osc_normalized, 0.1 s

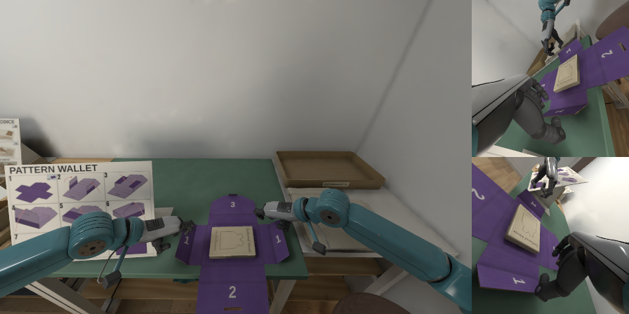R 488 -112 909, 26 7 -96, 39 91 17, 28, tips 18 17 107, 16 76 107, 6 44 74. L 426 177 908, 19 -13 -97, -55 80 -22, 29, tips 17 -17 107, 16 -77 108, 6 -44 74. Base. Camera 158 1 1383, 84 0 -54, 1 -100 0

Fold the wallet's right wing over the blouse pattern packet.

[0.004, -0.037, -0.014, 0.000, 0.000, 0.000, 0.42, 0.000, 0.000, 0.000, 0.000, 0.000, 0.000, 0.000, 0.000, 0.000, -0.053, 0.088, -0.016, -0.049, 0.046, 0.069, 0.40, 0.000, 0.000, 0.000, 0.000, 0.000, 0.000, 0.000, 0.000, 0.000, 0.000, 0.000, 0.000]
